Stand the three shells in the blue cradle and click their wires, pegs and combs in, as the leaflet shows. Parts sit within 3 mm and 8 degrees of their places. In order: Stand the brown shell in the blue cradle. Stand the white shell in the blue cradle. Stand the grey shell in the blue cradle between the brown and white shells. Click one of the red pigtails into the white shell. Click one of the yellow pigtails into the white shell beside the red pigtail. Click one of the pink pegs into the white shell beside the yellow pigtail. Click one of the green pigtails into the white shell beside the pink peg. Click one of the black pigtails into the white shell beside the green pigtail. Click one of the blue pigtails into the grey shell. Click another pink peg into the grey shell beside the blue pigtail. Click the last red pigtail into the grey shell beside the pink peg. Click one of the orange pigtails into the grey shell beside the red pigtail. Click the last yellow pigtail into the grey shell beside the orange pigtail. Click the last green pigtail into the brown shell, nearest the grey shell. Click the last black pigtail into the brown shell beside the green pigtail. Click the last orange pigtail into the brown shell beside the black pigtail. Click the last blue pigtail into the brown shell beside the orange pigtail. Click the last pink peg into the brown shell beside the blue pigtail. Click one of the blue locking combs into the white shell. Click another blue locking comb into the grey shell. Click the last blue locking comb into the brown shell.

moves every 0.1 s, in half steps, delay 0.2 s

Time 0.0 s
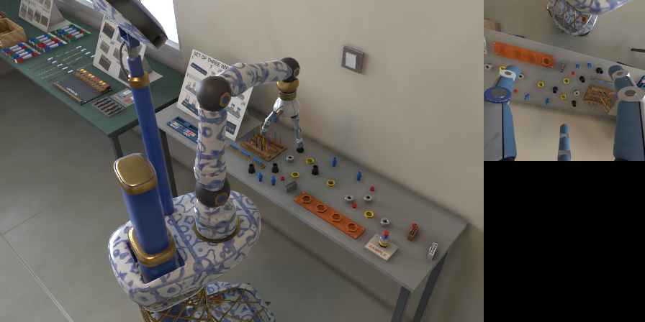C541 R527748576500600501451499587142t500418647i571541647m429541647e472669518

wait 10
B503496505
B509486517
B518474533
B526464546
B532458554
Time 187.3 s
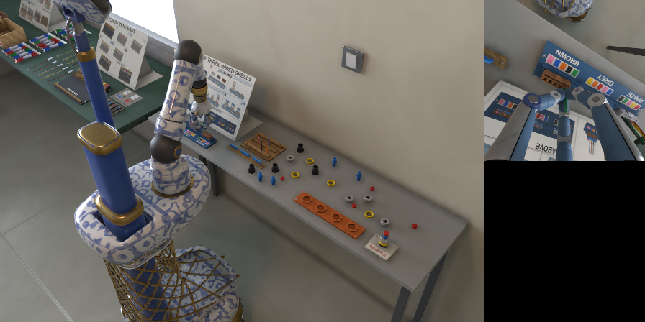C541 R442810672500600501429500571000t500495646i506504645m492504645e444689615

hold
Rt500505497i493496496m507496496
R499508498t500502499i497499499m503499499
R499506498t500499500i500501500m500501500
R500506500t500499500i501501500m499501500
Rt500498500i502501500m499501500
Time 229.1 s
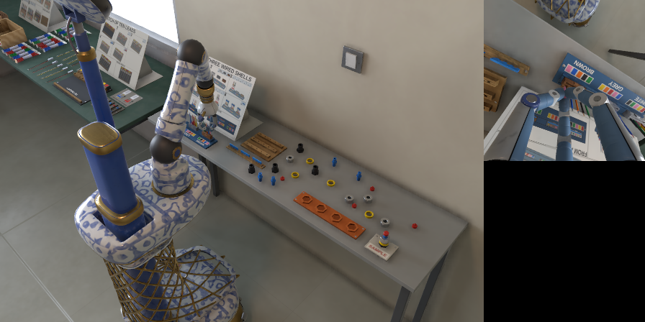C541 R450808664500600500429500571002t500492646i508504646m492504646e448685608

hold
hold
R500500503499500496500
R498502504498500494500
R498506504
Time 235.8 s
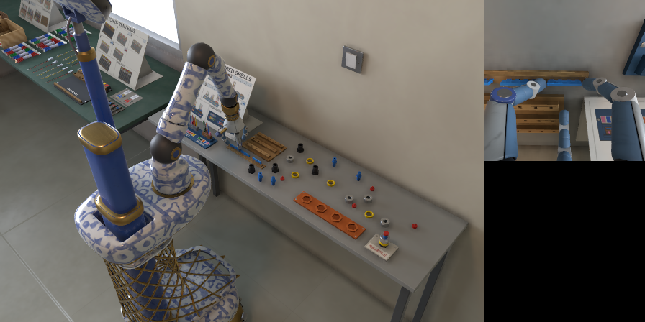C541 R480819651508599508473495596066t500459647i535520646m465520646e456688606

Rt500507500i494497500m510495500
Rt500502499i498497499m501500500
Rt500503498i497495498m499500499
hold
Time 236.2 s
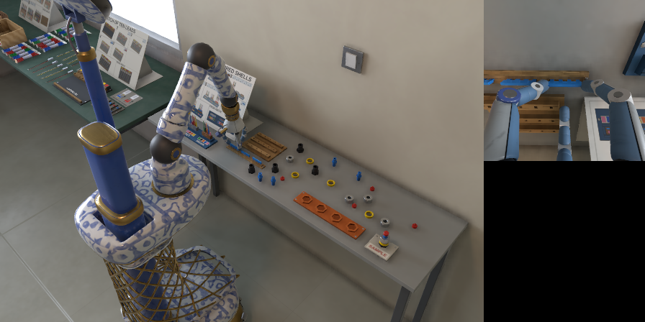C541 R480819651508599508472495596053t500464647i532520647m474515646e456688606

hold
hold
R500486500
R500470500
R500448500
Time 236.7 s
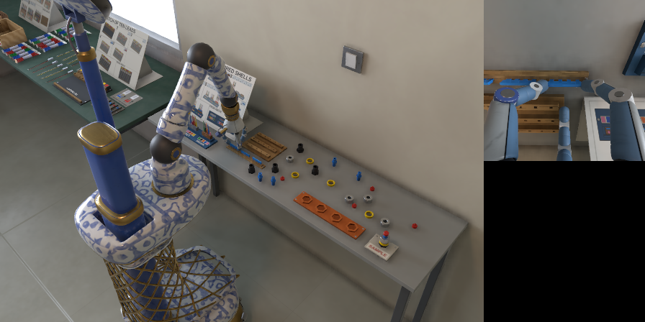C541 R480818651508599508472495596055t500463646i532519646m472516645e456687606

R500434500
R495422504
R487420510
R464436528
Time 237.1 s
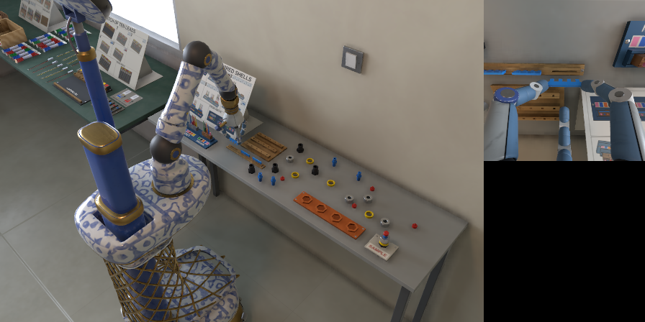C541 R479806651508599508472495596055t500463646i532519646m472516645e451681598

R441458548
R425482560500500500500
R419494565
R416500565i497495499
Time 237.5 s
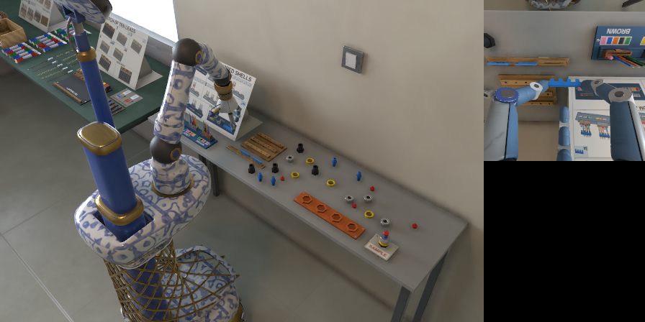C541 R470794659508599508472495596055t500464646i532519646m472516645e444678597

R414500566500500500500
R416500567
R416500567
R414500566500500500500
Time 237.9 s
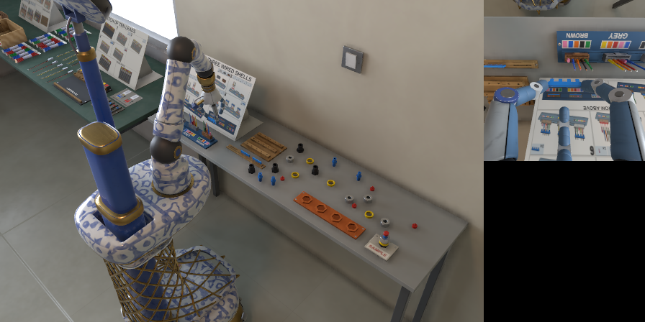C541 R452794673509599508473495596055t500463646i532519646m472516645e438681606

R416500565
R416500565502500499500
R416500567
R417502566
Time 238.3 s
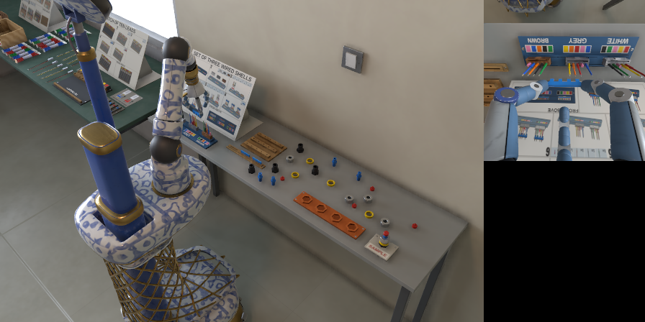C541 R433794687509599507473496596055t500463646i532519646m472516645e431687617

R422506560
R441526545
R465546527
R487556513i498494499
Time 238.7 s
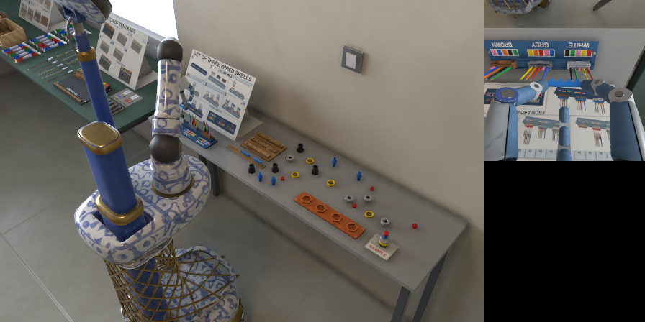C541 R416795701510599507473496596055t500463646i532519646m472516645e424696627

R499554506
R505544504
R506532505
R505516504
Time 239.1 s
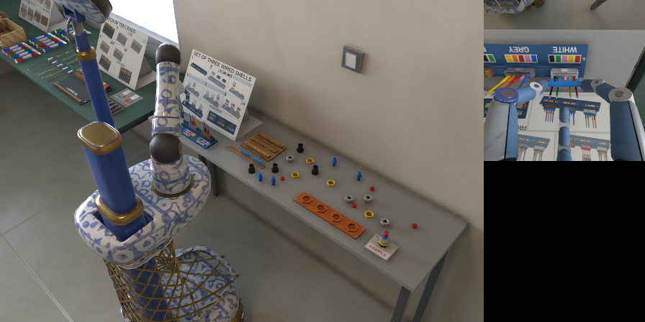C541 R413807704510599507473496596055t500463646i533518646m472516645e423702632

hold
hold
hold
hold
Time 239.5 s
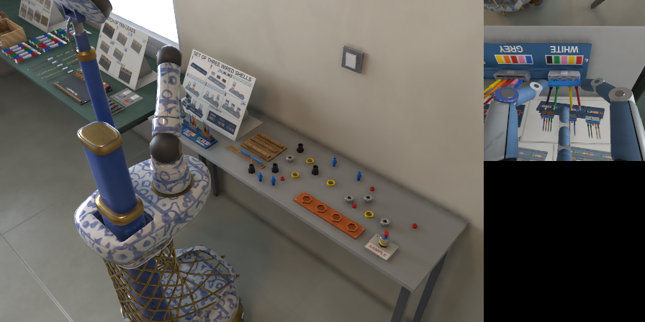C541 R414810704509599508473495596055t500463646i533518646m472516645e423703633

R499500498500502500500
R499502496501506502500
R502504496501508502500
R502504499i496496499
R501504502
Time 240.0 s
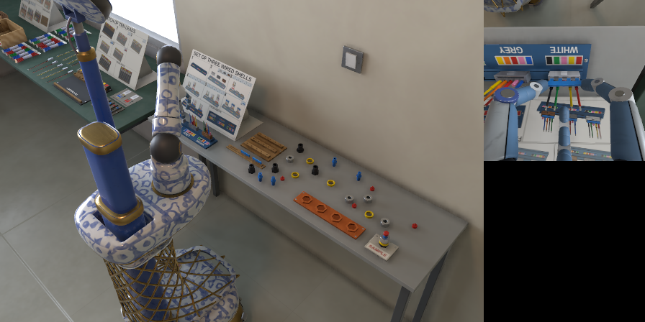C541 R414810704509599508476495597055t500463646i533518646m472516645e423703633

R501502502
R501502502
R500504500
R500504500
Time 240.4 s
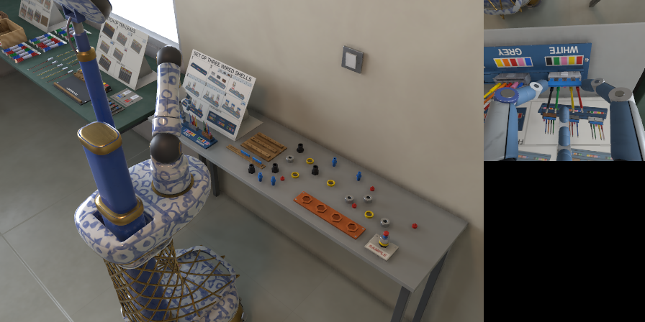C541 R414811704509599508477495597055t500463646i533519646m472516645e423703633

R500504500
R500506500
R499506498
R499504498
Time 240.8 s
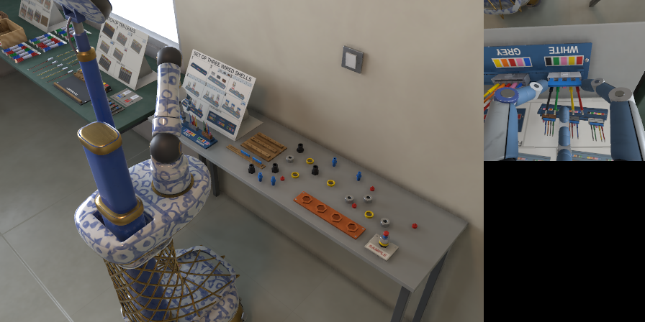C541 R414812704509599508477494597055t500463646i533518646m472516645e423704634

hold
hold
hold
Rt500502500i498498500
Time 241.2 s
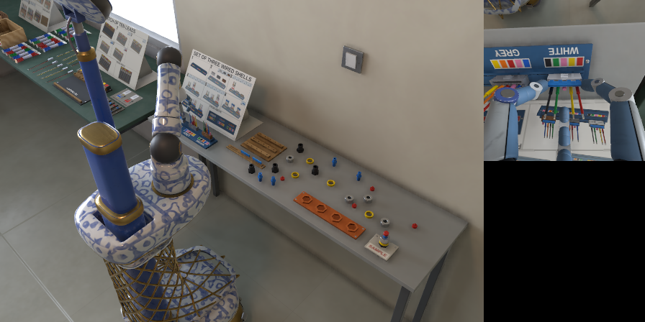C541 R414813704509599508477495597055t500463646i533518646m472516645e423704634

Rt500499500i499500500
Ri501500500m499501500
Rt500498500i502501500m498501500
Rt500498500
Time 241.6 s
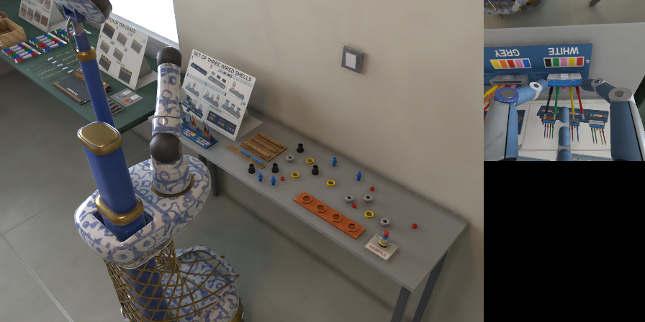C541 R414813704509599508477495597057t500462647i533519646m472516645e423704634

Rm498501500
Rm498501500
Ri499500500m497502501
R502498499m497502501
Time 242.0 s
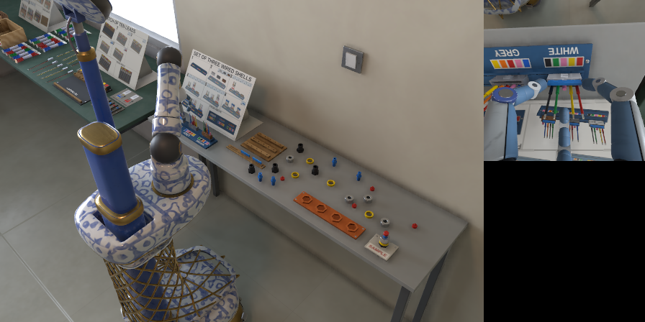C541 R414813704509599508477494597061t500460647i535520646m469518645e423704634

R502494499m497502501
R500490500
R500488500
R499488498502498499500t500505500i496498500m504498500
R492488493503494498500
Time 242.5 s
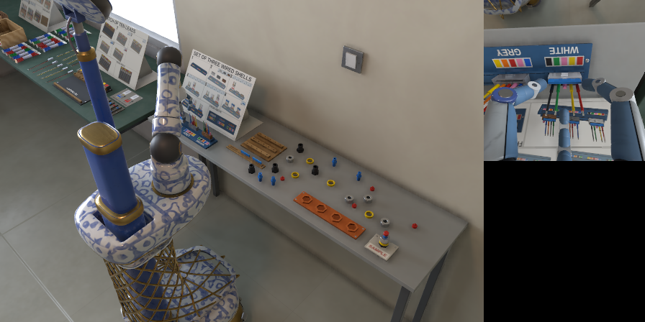C541 R414811704509599508477495597063t500460647i534520646m466519646e423704633

R491490492t500505500i496498500
R495496496502498499500t500505500i496498500m504498500
Rt500502500i498499500m502499500
Rt500505498i493496498m507496498
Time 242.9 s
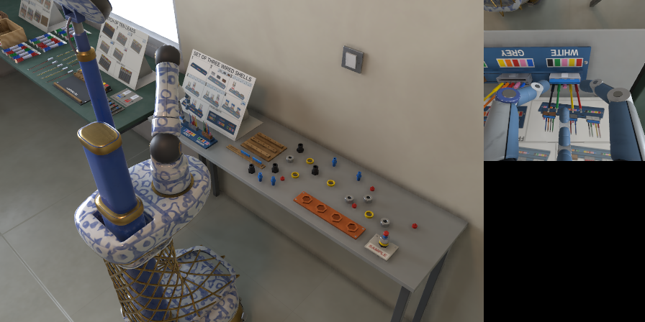C541 R413810703510599510474493596053t500466647i530517646m470517646e422701631

R502502499t500501500i499499500m501500500
R502508499t500505499i495497499m505497499
R500512500t500499501i501501501m498501501
R500512500
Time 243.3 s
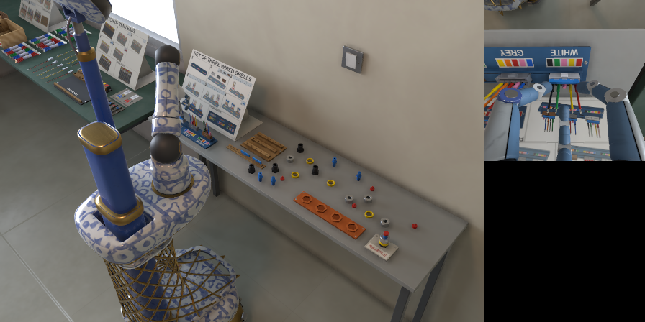C541 R413810703510599510474493596045t500470646i526515646m474515646e422702632

R502514499i502501501m498501501
R503518500t500498501i503502502
R503520500
Rt500497501
